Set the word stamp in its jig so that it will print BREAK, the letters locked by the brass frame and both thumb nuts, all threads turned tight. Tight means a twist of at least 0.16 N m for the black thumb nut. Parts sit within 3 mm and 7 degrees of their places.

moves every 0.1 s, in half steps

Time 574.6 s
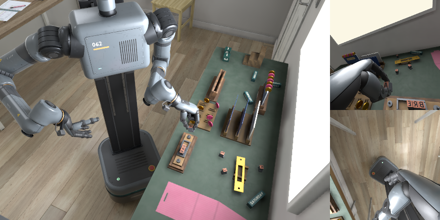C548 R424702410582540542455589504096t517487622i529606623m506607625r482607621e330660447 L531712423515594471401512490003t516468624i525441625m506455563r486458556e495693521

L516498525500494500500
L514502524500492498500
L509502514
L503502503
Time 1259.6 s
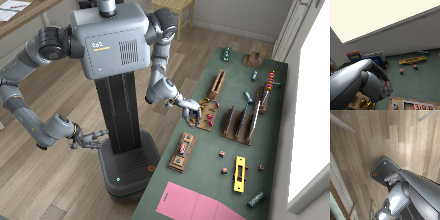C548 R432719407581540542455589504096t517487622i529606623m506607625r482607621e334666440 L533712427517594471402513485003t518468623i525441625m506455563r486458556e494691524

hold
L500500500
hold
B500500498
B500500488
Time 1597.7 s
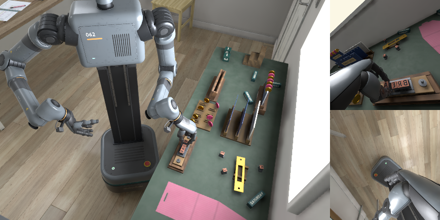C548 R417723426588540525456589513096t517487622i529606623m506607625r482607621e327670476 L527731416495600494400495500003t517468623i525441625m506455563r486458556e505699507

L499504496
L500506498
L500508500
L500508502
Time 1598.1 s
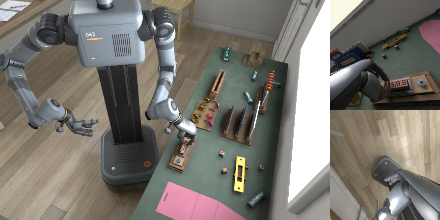C548 R417723426588540525456589513096t517487622i529606623m506607625r482607621e327670476 L526732415495600494400495500003t517468623i525441625m506455563r486458556e505699507

L500508500
L498508498
L497506497e510500500
L499504496e518498500
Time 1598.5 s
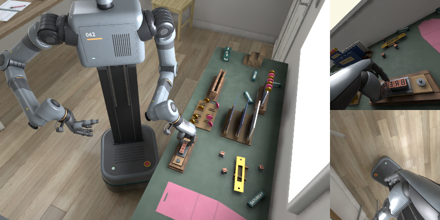C548 R417723426588540525456589513096t517487622i529606623m506607625r482607621e327670476 L526734415495600494400495500003t516468623i525441625m506455563r486458556e505699507

hold
L500502500
hold
hold
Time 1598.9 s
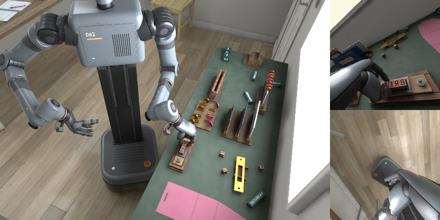C548 R417723426588540525456589513096t517487622i529606623m506607625r482607621e327670476 L526734415496600494400496500003t516468623i525441625m506455563r486458556e507698507

R496490501 Lt502492498i499507498
R489476505 Lt500501500i500501500
R479456509 Li500499500
R472440513 L500500500t500501500i500498500
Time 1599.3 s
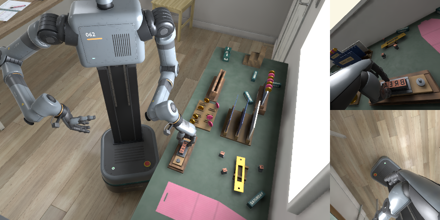C548 R414716427588540525456589513096t517487622i529606623m506607625r482607621e324666478 L526734415495600494400495500006t516470624i525440625m506455563r486458556e507698507

R466432514 L500486500t500501500i500498500
R464428514e480456529 L504472499498502498500t500502500i500497500
R466428514e485462532 L523460493496512493500t501508500i501491500m500501504r500501504
R468434513 L548456487493522485500t501512500i501488500m500500506r500502506
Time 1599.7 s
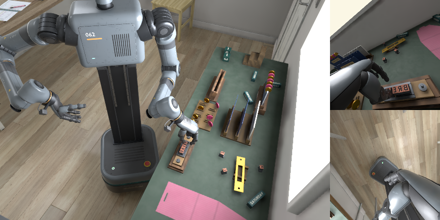C548 R406700430588540524456589513096t517487622i529606623m506607625r482607621e319656484 L530727414499600492400499507014t516475624i525433625m506456565r487458558e509698507

R478452511 L578464480477532470500i501490500m500500506r500502508
R487470507 L599476477463542457500t500505500m500500506e581454578
R495484503 L611484473472550457500m500500505r500500504e594440569
L618488467487552462500m500501504e596434542
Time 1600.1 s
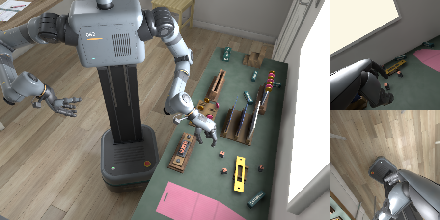C548 R403694432588540525456589513096t517487622i529606623m506607625r482607621e318652488 L552722407520593471412530536025t517482624i526426625m506456573r487460565e525689519

L624492461501552467500m500500503e594432517
L626496461510552471500r500500501e591432502
L626500461512550473500e583432487
L624504461517550474500e580428471
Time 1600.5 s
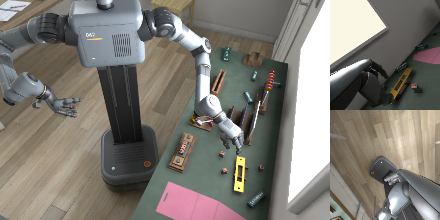C548 R403695432588540525456589513096t517487622i529606623m506607625r482607621e318652487 L579722398529591469441542569025t517482624i526425625m506456575r487460567e545675520

L617508463530546479500e588410447
L608512463542542484500e588396420
L598518463546536485500e571398406
L587524470544528486500
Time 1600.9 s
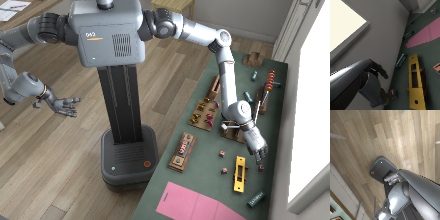C548 R404695432588540525456589513096t517487622i529606623m506607625r482607621e318652488 L603726392534593490470521593025t517482624i526425625m506456575r487460567e563654503

L567532480530520489500
L542538488513516493500
L518538496
L504530501
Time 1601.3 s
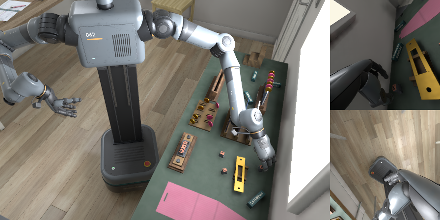C548 R404695432588540525456589513096t517487622i529606623m506607625r482607621e318652488 L612734390537593496479513597025t517482624i526425625m506456575r487460567e565652492

L500518500500500500500
hold
hold
hold
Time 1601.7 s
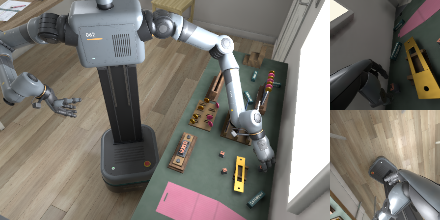C548 R403695431588540525456589513096t517487622i529606623m506607625r482607621e318652487 L612735390537593496479513597025t517482624i526425625m506456575r487460567e564654491

L500510500500494500500t500497500i500503500
L500522500502490500500t500495500i499505500
L500524500502492500500t500495500
L500522500t500495500i499505500
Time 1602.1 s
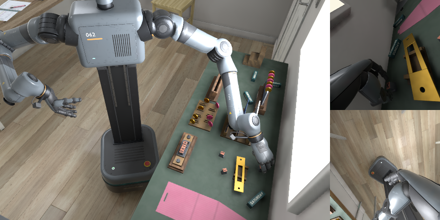C548 R403695431588540525456589513096t517487622i529606623m506607625r482607621e318652487 L612739390538593498474512596018t517478624i526430625m506456575r487460567e562658490

L498514500t500496500i499505500
L500506502t500496500i499505500
Lt500496500i499505500
Lt500496500i499506500
